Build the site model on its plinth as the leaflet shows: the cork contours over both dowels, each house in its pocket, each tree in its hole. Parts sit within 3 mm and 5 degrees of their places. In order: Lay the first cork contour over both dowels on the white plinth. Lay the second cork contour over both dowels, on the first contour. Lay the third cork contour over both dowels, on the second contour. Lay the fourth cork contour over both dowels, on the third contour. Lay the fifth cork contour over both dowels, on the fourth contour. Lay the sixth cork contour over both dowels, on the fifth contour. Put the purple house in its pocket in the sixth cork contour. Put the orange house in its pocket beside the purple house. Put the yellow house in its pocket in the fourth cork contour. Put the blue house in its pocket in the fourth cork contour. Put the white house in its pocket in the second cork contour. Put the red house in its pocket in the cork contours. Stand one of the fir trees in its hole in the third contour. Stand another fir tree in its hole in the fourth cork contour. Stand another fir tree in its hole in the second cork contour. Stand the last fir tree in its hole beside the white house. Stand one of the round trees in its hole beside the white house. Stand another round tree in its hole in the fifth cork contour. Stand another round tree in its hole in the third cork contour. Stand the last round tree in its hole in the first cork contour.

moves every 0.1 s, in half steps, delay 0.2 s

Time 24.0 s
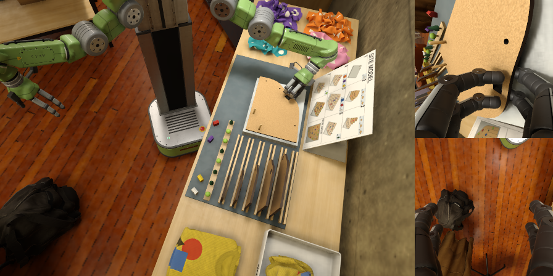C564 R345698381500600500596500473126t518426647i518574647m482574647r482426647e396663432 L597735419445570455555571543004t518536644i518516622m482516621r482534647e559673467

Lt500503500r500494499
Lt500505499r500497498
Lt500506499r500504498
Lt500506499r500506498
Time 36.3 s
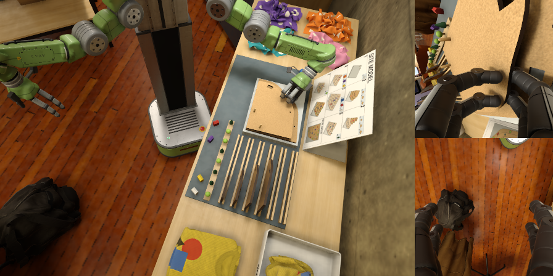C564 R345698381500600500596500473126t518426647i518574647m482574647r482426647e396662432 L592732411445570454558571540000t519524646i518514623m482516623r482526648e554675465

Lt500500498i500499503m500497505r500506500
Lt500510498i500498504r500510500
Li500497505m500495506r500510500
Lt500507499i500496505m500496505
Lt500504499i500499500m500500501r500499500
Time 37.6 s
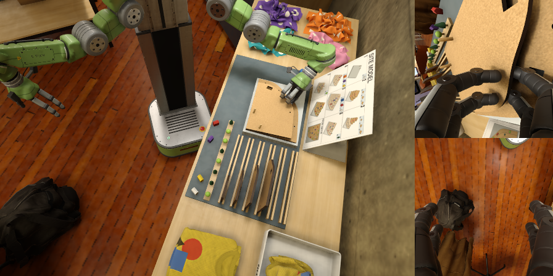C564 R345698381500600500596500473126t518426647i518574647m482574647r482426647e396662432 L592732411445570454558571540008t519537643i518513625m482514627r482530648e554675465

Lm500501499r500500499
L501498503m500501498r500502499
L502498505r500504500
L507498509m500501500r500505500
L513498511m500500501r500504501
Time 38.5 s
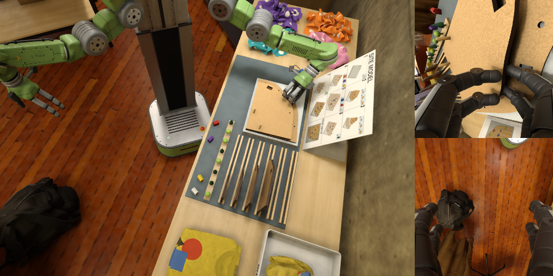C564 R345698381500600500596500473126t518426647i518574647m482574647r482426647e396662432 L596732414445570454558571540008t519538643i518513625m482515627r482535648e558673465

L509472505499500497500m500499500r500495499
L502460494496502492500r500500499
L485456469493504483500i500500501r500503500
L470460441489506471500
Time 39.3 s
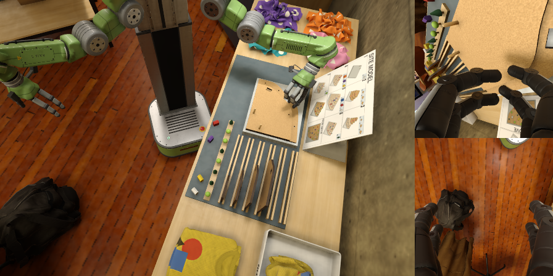C564 R345698381500600500596500473126t518426647i518574647m482574647r482426647e396662432 L591721397465578448578555529011t519540642i518513626m482514627r482532647e543678464

L441496378473510439500
L441496378473510439500
L441496379474510442500
L443496380474508442500
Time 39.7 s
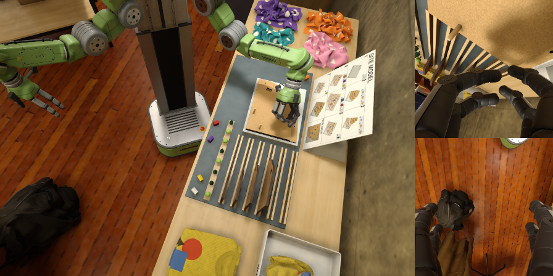C564 R345698381500600500596500473126t518426647i518574647m482574647r482426647e396662432 L579720371493576435597521515011t519540642i518513626m482514627r482532647e528687464

L446500381474508442500
L449504387476508447500
L458510403480506459500
L468514423487504472500
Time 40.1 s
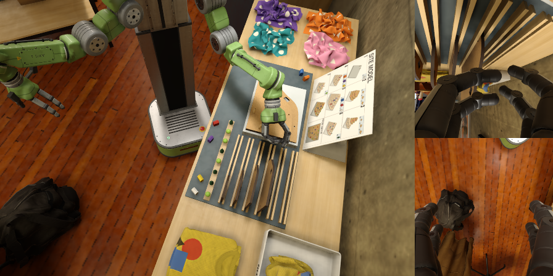C564 R345698381500600500596500473126t518426647i518574647m482574647r482426647e396662432 L568720346516562423598484508011t519540642i518513626m482514627r482532647e521691461

L481516451493502485500
L492514476
L498510493498500499500
hold
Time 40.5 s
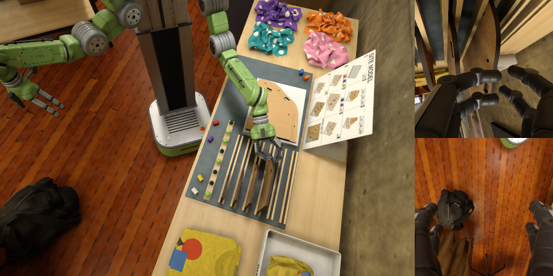C564 R345698381500600500596500473126t518426647i518574647m482574647r482426647e396662432 L563722335522555419596472507011t519540642i518513626m482514627r482532647e520691456

hold
hold
hold
hold
L504500501
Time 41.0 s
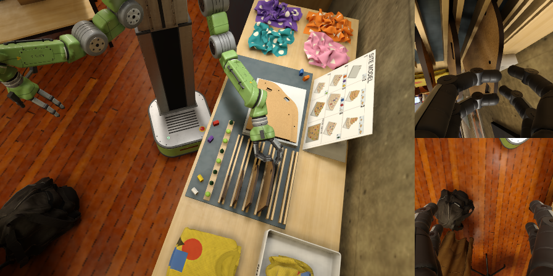C564 R345698381500600500596500473126t518426647i518574647m482574647r482426647e396662432 L563723334522554419596472507011t519540642i518513626m482514627r482532647e520691456

hold
L503500503
hold
hold
hold
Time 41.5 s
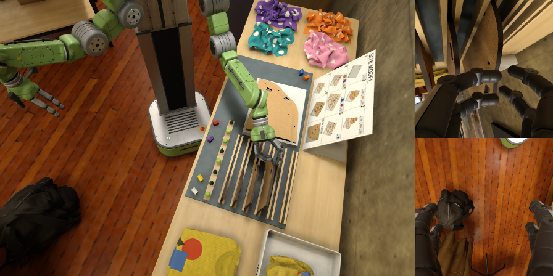C564 R345698381500600500596500473126t518426647i518574647m482574647r482426647e396662432 L564723334522554419596472507011t519540642i518513626m482514627r482532647e520691456

L503500499
L506504494501500498500
L502510488
L496514482500500500500
L490518480
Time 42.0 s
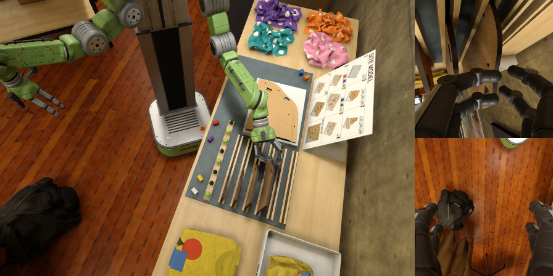C564 R345698381500600500596500473126t518426647i518574647m482574647r482426647e396662432 L564724333523554419595471507011t519540642i518513626m482514627r482532647e520691455

L492516480
L493514485
L496508488
hold
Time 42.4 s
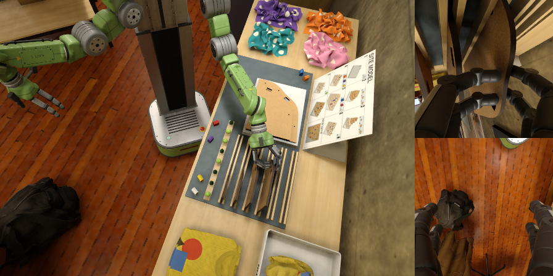C564 R345698381500600500596500473126t518426647i518574647m482574647r482426647e396662432 L563728328522555419596471507011t519540642i518513626m482514627r482532647e521690451

L500500500
hold
hold
hold
hold
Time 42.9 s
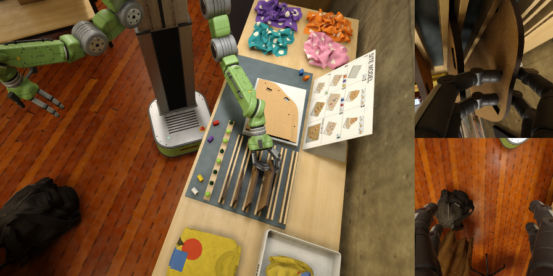C564 R345698381500600500596500473126t518426647i518574647m482574647r482426647e396662432 L562728327522555419596471507011t519540642i518513626m482514627r482532647e521690450

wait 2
Lt500497499r500491500
Lt500479498r500490500
Lt500482500r500487498
Lt500481498m500500499r500486497
Lt500479495i500501499m500502497
L499502502t499479495i500503498m500504496
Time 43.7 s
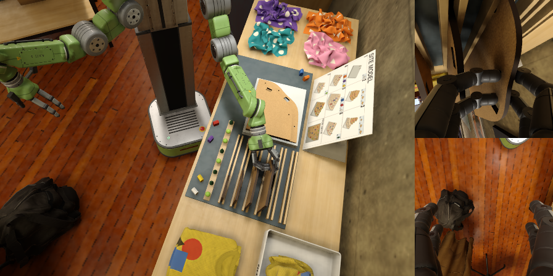C564 R345698381500600500596500473126t518426647i518574647m482574647r482426647e396662432 L562728327523554419595471507001t519529643i518512627m482512628r482527648e521690450

Lt499479495i500505497m500507494
Lt499479495i500508496m500509494
hold
hold
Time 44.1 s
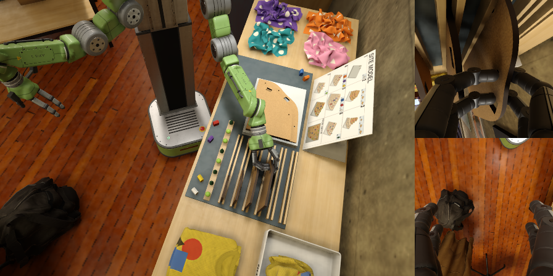C564 R345698381500600500596500473126t518426647i518574647m482574647r482426647e396662432 L563728327523554419595471507000t518525645i518510627m482510628r482525648e521690450

L497498501
L497492501
L499480502
L499466504498496499500
L500448513498492495500
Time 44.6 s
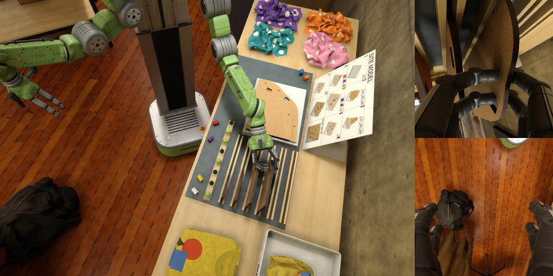C564 R345698381500600500596500473126t518426647i518574647m482574647r482426647e396662432 L563728327523555419595471507000t517525647i518511628m482510628r482525648e521690450

L505434521496486494500
L516426538499484502500
L530426553502484511500i500504498m500503499
L549430572508488531500i500506497m500504498
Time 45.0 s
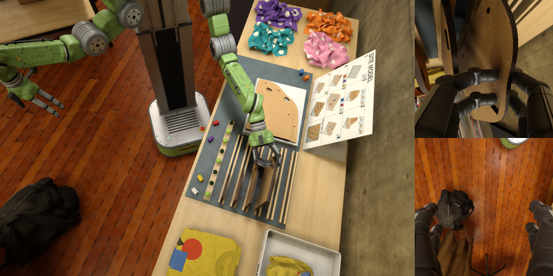C564 R345698381500600500596500473126t518426647i518574647m482574647r482426647e396662432 L563717330530553420594468514000t517524647i518511627m482511627r482525648e519690453

L559440586511494546500i500508496m500506497
L557452596514498558500i500507497m500508495
L548466604516502563500r500489497
L537480611517502565500i500507498
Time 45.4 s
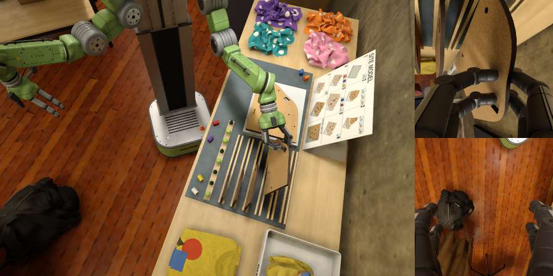C564 R345698381500600500596500473126t518426647i518574647m482574647r482426647e396662432 L572704345522564426598490520000t518523646i518510627m482511627r482525648e524686456

L529494616517502565500
L522508618517502565500
L520516617515502565500e548474521
L518526619515502565500e548480519
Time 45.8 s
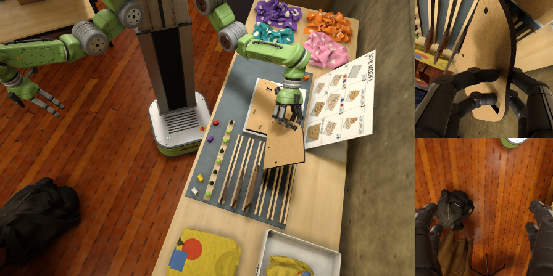C564 R345698381500600500596500473126t518426647i518574647m482574647r482426647e396662432 L579702368489575434593531520000t518523647i518510628m482511628r482525648e534680460

L516536618517502565500
L512544617518502564500
L508546611515502560500
L503546592512502551500
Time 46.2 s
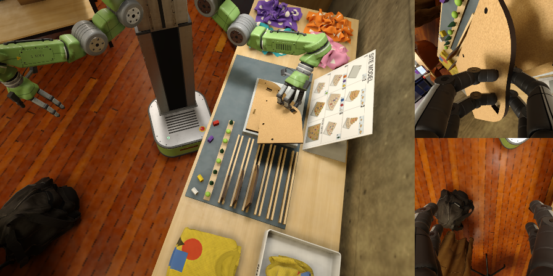C564 R345698381500600500596500473126t518426647i518574647m482574647r482426647e396662432 L581708392456569443570566526000t518523647i518510628m482512628r482526648e543675464

L503542571509502539500
L499532544507502524500e530480504
L498520523503500510500
L499508508501500503500
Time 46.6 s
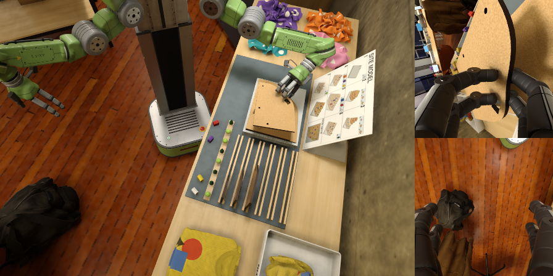C564 R345698381500600500596500473126t518426647i518574647m482574647r482426647e396662432 L582717409435555448546583531000t518523647i518510628m482512627r482526648e551670466

hold
hold
hold
hold
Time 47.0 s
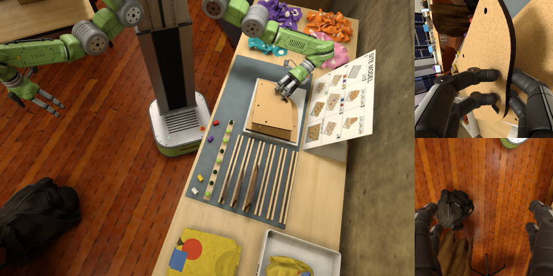C564 R345698381500600500596500473126t518426647i518574647m482574647r482426647e396662432 L581718410433554449544584532000t518523647i518510628m482512627r482526648e552670467

hold
L497498501
L497496501
hold
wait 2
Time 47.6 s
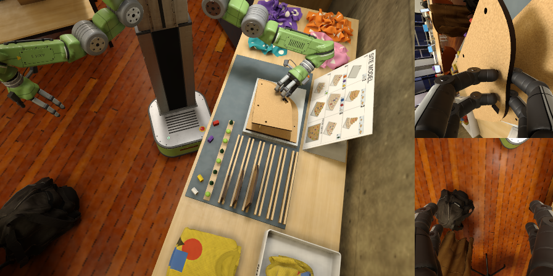C564 R345698381500600500596500473126t518426647i518574647m482574647r482426647e396662432 L581718410433554449544584532000t518523647i518510628m482512627r482526648e551669467

L499502502498502499500
L499506502499506497500
L499512504497510497500
L499518504498512495500
L499524504498510495500
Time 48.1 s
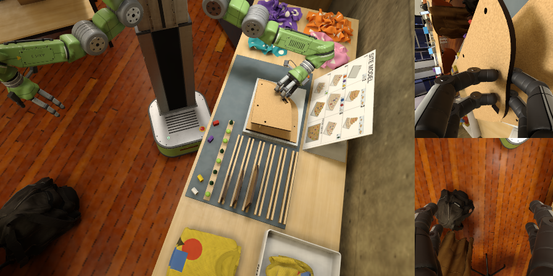C564 R345698381500600500596500473126t518426647i518574647m482574647r482426647e396662432 L581720410432555451546584529000t518523647i518510628m482512627r482526648e553670466

L499524502
L499522504498502499500
L499518504
L499514502501500498500
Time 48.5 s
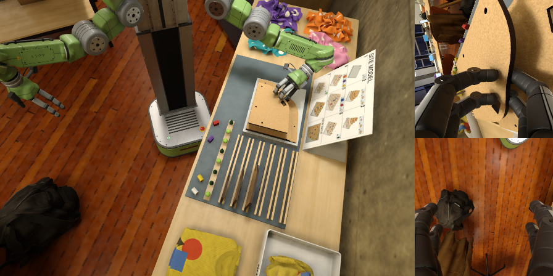C564 R345698381500600500596500473126t518426647i518574647m482574647r482426647e396662432 L581725411431555454549583526000t518523647i518510628m482512627r482526648e554672465

L498512499502500494500
L497512501505500493500
L496512501507500492500
L497510501505500491500
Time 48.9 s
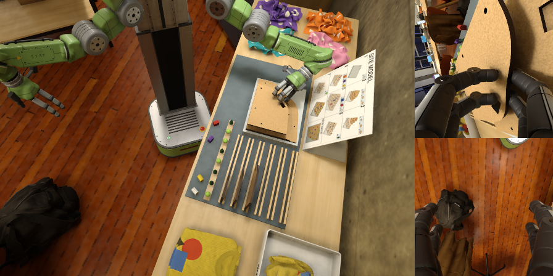C564 R345698381500600500596500473126t518426647i518574647m482574647r482426647e396662432 L581728411432558455551581527000t518523647i518510628m482512628r482526648e553674465

L497508501505500493500
hold
L499498502501500498500
L499498502
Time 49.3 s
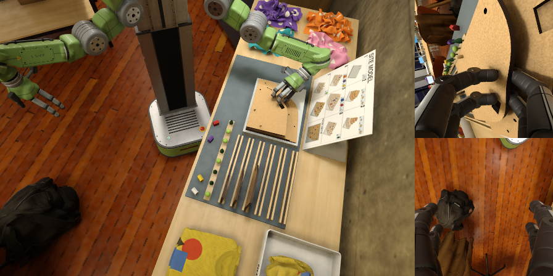C564 R345698381500600500596500473126t518426647i518574647m482574647r482426647e396662432 L581730411435562457555578530000t518523647i518510628m482512627r482526648e551675465

hold
Lt500500498i500504498m500502498r500508500
Lt501510498i500507496m500503497r500510500
Li500508496m500504496r500510500
Lt501507499i500507496m500502499
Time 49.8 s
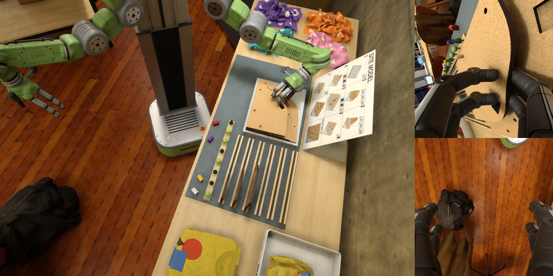C564 R345698381500600500596500473126t518426647i518574647m482574647r482426647e396662432 L581730410435563457555578530000t518526646i518511627m482513627r482529648e551675465

Lt500504499i500503498m500499501r500501500
Lt500504499i500498501r500495500
Li500496502r500491500
Lt501505499m500499501r500489499
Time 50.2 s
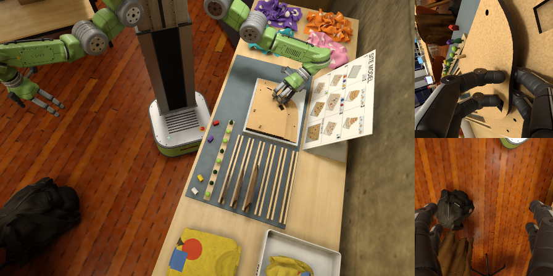C564 R345698381500600500596500473126t518426647i518574647m482574647r482426647e396662432 L581730411435563457555578530001t518534644i518518624m482514625r482536648e551675465

Lt501505499r500489499
Lt500506499i500498501r500493499
Lt500507499i500499501r500497499
Lt500507498i500499501r500501499
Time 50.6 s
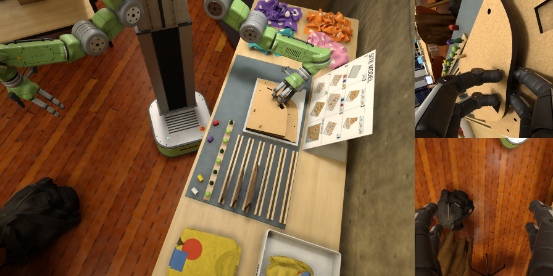C564 R345698381500600500596500473126t518426647i518574647m482574647r482426647e396662432 L581730411435563457555578530007t519536643i518514626m482513626r482528648e551675465

Lr500505499
Lt501507498r500507499
L502502505r500508500
L504502508t500507499r500506501
L509502512t500507498r500502502
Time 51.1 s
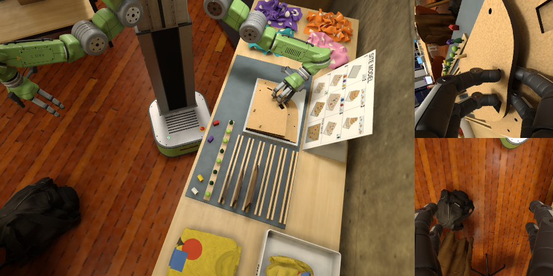C564 R345698381500600500596500473126t518426647i518574647m482574647r482426647e396662432 L581730410435563457555578530011t519539640i518513626m482513626r482534647e551675465

L514502515t500507498r500496501
L517502519t500507498r500494500
L519500519r500490499
L519494519t500507498r500489498
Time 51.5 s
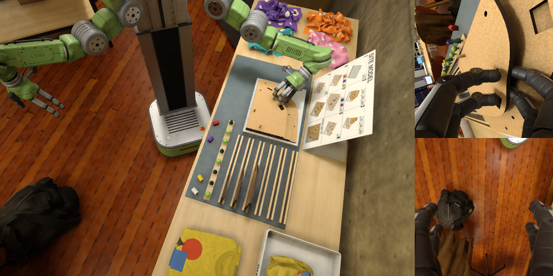C564 R345698381500600500596500473126t518426647i518574647m482574647r482426647e396662432 L583729412435563457556577530013t519541638i518513626m482513626r482537648e553674465

L516486516r500489498
L508468503497500497500r500493498
L496456488495502490500r500498499
L477458458491502478500t500500499r500505500
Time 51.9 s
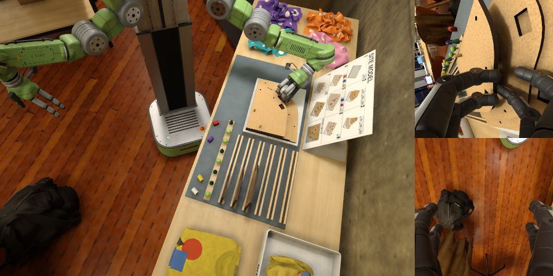C564 R345698381500600500596500473126t518426647i518574647m482574647r482426647e396662432 L586728415435563457555578530020t519548636i518513626m482513626r482527647e555672466

L463462425485502465500r500504500
L449474393478504454500r500493500
L437486372475506445500r500483499
L430500367476506443500r500490499
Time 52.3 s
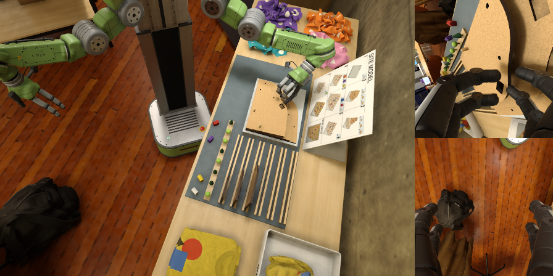C564 R346698381500600500596500473126t518426647i518574647m482574647r482426647e396662432 L583720405448571453569568525020t519549635i518513626m482513626r482547648e542677465

L434500369474504440500
L437500372473504439500r500499500
L438500374473504439500
L438502374473504439500
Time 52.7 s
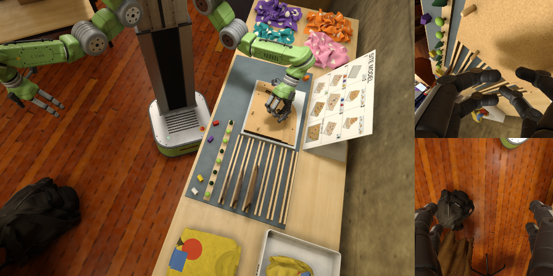C564 R345698381500600500596500473126t518426647i518574647m482574647r482426647e396662432 L569720377476578442592537512020t519549635i518513626m482513626r482532647e527687464

L439504372473502439500
L439506372474502442500
L443506378475504445500
L452510396479504457500
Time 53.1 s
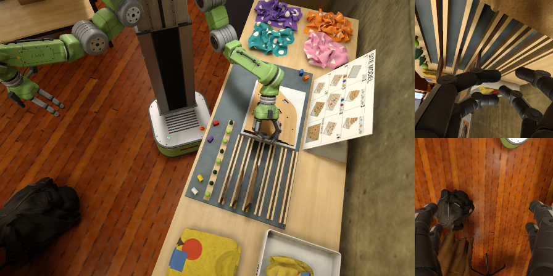C564 R345698381500600500596500473126t518426647i518574647m482574647r482426647e396662432 L558721351506571429600498506020t519549635i518513626m482513626r482532647e519691462

L463516419485502469500
L477516450491500482500
L488512474
L496506492
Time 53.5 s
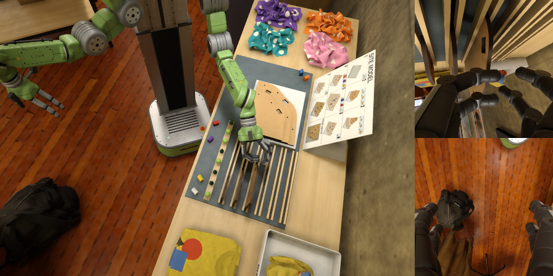C564 R345698381500600500596500473126t518426647i518574647m482574647r482426647e396662432 L549723330522558422596472506020t519549635i518513626m482513626r482532647e516691454

hold
L502500501
hold
hold
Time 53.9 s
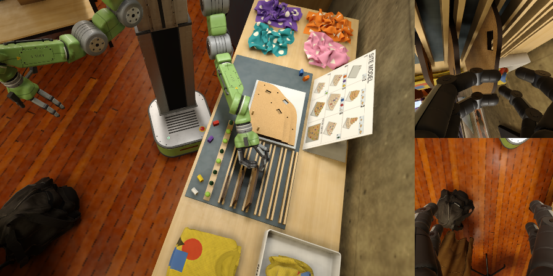C564 R345698381500600500596500473126t518426647i518574647m482574647r482426647e396662432 L548724328523557421595471506020t519549635i518513626m482513626r482532647e516691453

L503502499
L505506493
L501512485
L496516482
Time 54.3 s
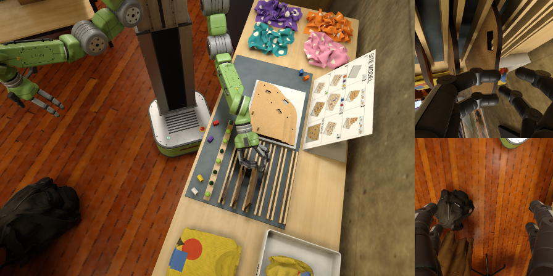C564 R345698381500600500596500473126t518426647i518574647m482574647r482426647e396662432 L549725328523557421595470506020t519549635i518513626m482513626r482532647e516690452

L492518480
L493518483
L495514485
L495510490
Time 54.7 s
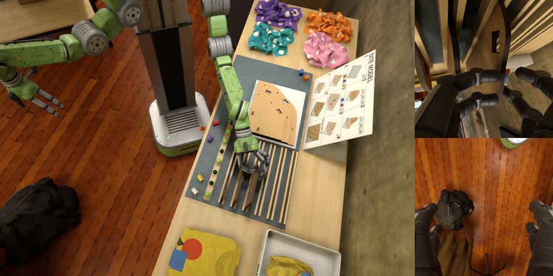C564 R345698381500600500596500473126t518426647i518574647m482574647r482426647e396662432 L548729323523557421595470506020t519549635i518513626m482513626r482532647e517689448

hold
hold
hold
hold
